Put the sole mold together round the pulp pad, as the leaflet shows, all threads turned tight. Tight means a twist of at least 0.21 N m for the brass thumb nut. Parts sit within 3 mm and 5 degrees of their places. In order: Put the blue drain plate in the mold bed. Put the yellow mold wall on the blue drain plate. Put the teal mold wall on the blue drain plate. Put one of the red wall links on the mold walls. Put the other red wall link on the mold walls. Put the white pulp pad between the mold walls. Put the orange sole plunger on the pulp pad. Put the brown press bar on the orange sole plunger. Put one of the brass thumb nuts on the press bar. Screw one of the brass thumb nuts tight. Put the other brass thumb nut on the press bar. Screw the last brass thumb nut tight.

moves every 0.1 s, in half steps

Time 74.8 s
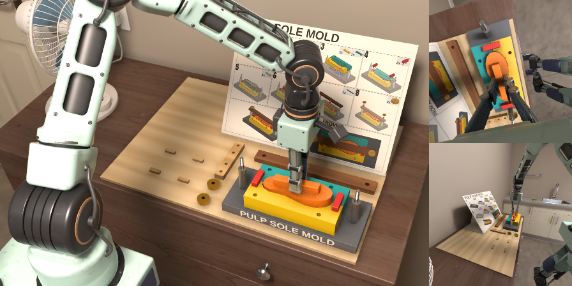C542 R530696437500600499454499411017e453580437

hold
hold
hold
R502492498503500506500
R502484498507500507500
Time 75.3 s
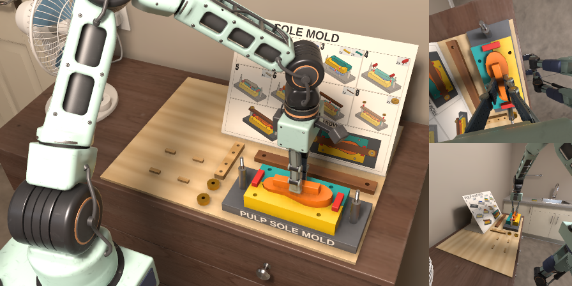C542 R530695437499600500455499411017e454580436

R502482500507500507500
R500484500505500507500
R500490502503500506500
hold
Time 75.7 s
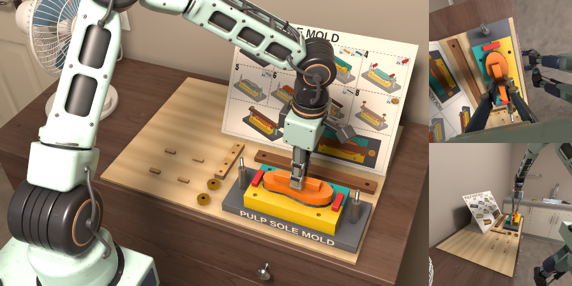C542 R530692437495600504454501411017e457579433

hold
hold
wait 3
R500500498
R500504498502500502500
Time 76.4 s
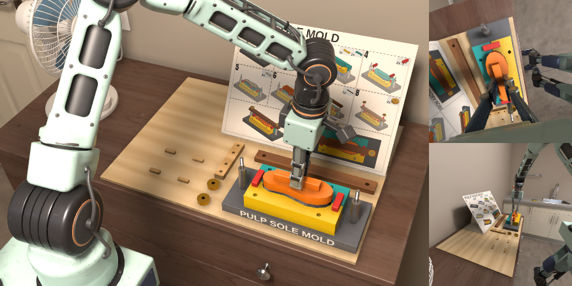C542 R530692437494600504454501411017e457579433

R500508500
R500510500502498502500
R500508500
R500508498
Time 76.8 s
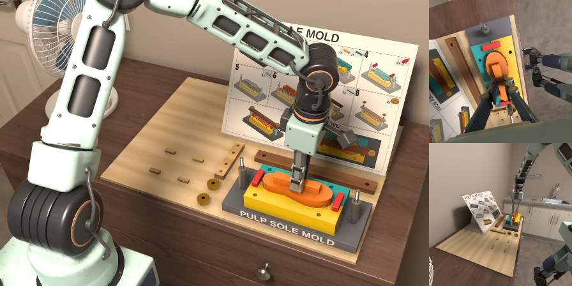C542 R530695437493600506455502411017e459580433

R500508500
R498510500
R500510500
R500508500
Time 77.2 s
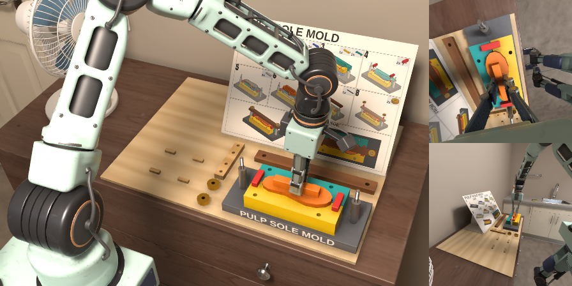C542 R530697436493600506455502411017e459581434

R500508500
R500508500
R500506500
hold
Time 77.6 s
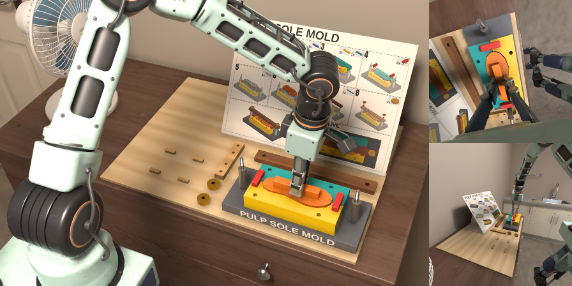C542 R530698436492600506455502411017e460581434

hold
R500500500500500500500
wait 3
R500500500500500500528
hold
hold
